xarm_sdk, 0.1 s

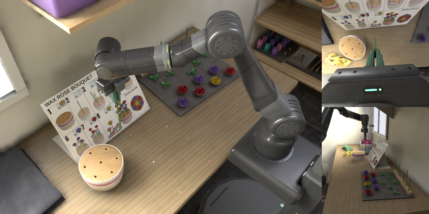R 552 359 1108, 0 -1 -100, 0 -100 1, 5. Base. Camera -121 824 1988, 45 -47 -76, -72 -69 0
arm.set_servo_cartesian([552.2, 359.2, 1107.7, 179.5, 0.0, 0.0])
arm.set_gripper_position(40)
base.move(0.0, 0.0, 0.0)

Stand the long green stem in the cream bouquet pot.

arm.set_servo_cartesian([535.1, 413.3, 1108.9, 179.9, 0.0, 0.0])
arm.set_gripper_position(34)
base.move(0.1, 0.0, 0.0)
